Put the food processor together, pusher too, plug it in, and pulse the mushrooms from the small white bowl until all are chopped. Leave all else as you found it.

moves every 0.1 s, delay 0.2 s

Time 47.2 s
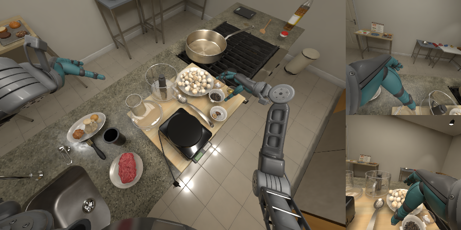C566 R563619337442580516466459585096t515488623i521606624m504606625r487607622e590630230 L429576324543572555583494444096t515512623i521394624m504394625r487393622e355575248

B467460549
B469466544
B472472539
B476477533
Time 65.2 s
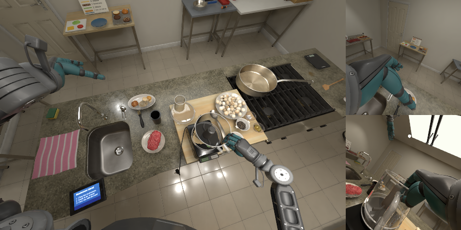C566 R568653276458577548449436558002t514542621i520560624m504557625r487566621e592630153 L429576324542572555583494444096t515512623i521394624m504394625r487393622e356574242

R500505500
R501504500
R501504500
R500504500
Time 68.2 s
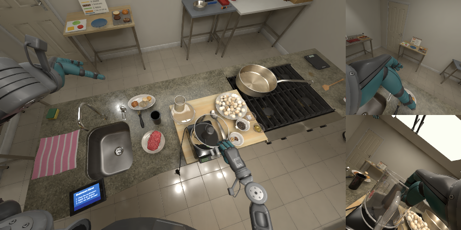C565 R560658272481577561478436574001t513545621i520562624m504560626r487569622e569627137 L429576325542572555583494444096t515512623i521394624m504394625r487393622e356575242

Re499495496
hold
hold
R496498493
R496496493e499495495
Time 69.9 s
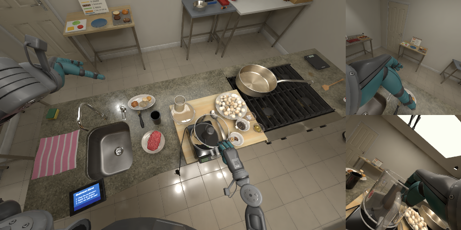C565 R560658272484577561482437575001t512544621i520561624m504560626r487570622e563627135 L429576325542572555583494444096t515512623i521394624m504394625r487393622e356574242

R502501496502494500500t500497500i500502500m500503500r500503500e526493500
R501500497501497499500t500495500i500503499m500505499r500505500
Rt501477502i500514500m501515499r500514499
Rt503470503i501519500m501515499
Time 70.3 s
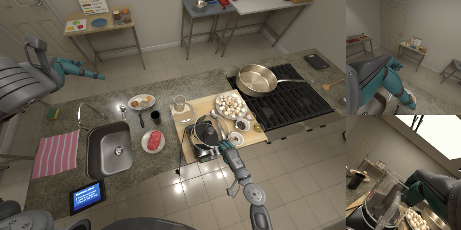C565 R560658271480577560477437574005t512544621i519566625m504562627r487571622e572625136 L429576325542572555583494444096t515512623i521394624m504394625r487393622e356574242

Rt503478503i502517501m500512499r500506499
Rt502491501i501503500m500504499r500496500
Ri501494501
R499501500i500493500m500499500
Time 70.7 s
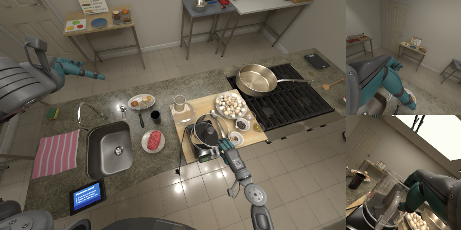C566 R560658271480577560476436573048t514517624i520583625m504578626r487584621e573625136 L429576324542572555583494444096t515512623i521394624m504394625r487393622e356574242

hold
hold
Rt501500501
hold
hold
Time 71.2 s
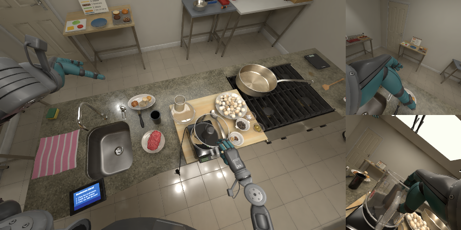C566 R560658271480577560476436573046t514516624i521577625m504578625r487578622e573625136 L429576324542572555583494444096t515512623i521394624m504394625r487393622e356574242

Rt502500500
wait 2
R501496501500499500500
R502491501500497500500
R503481502500496500500
R504473502500496500500
R504469502500497500500t499500500
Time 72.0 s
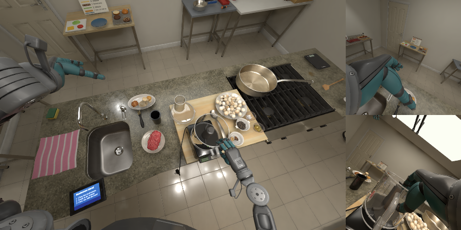C566 R560656271479577560474437573046t516516625i521577625m504578625r487578622e574625136 L429576324542572555583494444096t515512623i521394624m504394625r487393622e356574242

R503468501500497500500
R502474501
R501482501501499500500
hold
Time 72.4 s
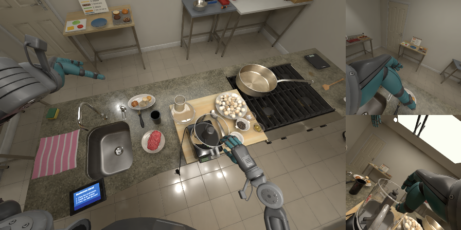C566 R562643271476578558470437572046t515516625i521577625m504578625r487578622e579624137 L429576324542572555583494444096t515512623i521394624m504394625r487393622e356574242

R500497500
hold
hold
hold
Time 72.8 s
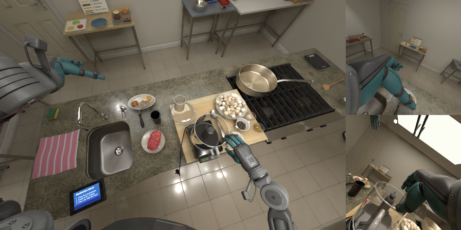C566 R562639272476577559470436571046t515516625i521577625m504578625r487578622e581623138 L429576324542572555583494444096t515512623i521394624m504394625r487393622e356574242

R502502501
R506504503499502500500
R512507507499505500500e502502503
R518510511500508500500e505502505
R525513514500510499500e507503507
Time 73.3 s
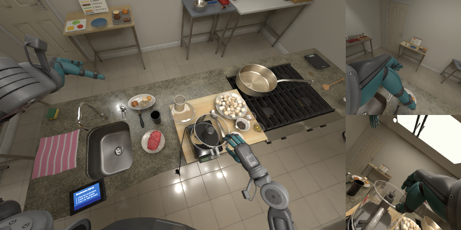C566 R564641273477577559471437572046t515516625i521577625m504578625r487578622e581624138 L429576324542572555583494444096t515512623i521394624m504394625r487393622e356574242

R531515516500512498500e508504509
R536515518502514498500e509504510
R540514520504515498500e510505512
R543512521506515497500e510505514
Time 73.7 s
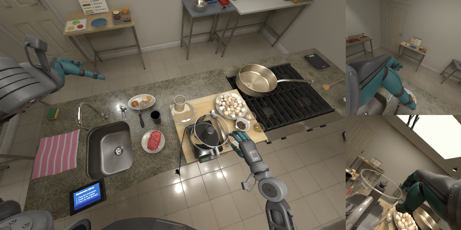C566 R576647279488578562482437576046t515516625i521577625m504578625r487578622e584625141 L429576324542572555583494444096t515512623i521394624m504394625r487393622e356574242

R544510521508513496500e511505515
R544507521510511496500e512505517
R542503521511509496500e513505518
R538500520513506495500e513504519
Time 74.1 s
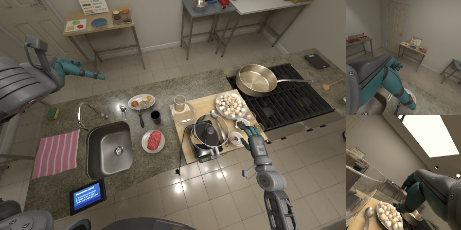C566 R595651288504571570494430572046t515516625i521577625m504578625r487578622e589627147 L429576324542572555583494444096t515512623i521394624m504394625r487393622e356574242

R532498518514502495500e514504519
R525498517514496494500e515503521
R519499516511492494500e515501521
R512503512508488495500e515499521
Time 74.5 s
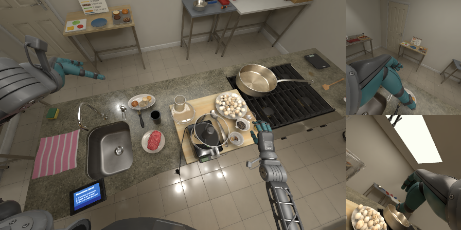C566 R611650297513556582493418557046t515516625i521577625m504578625r487578622e596628154 L429576324542572555583494444096t515512623i521394624m504394625r487393622e356574242

R507509508505484496500e516498520
R504514504501482496500e516497519
R502518500496481496500e515495518
R502523495491480497500e514494517
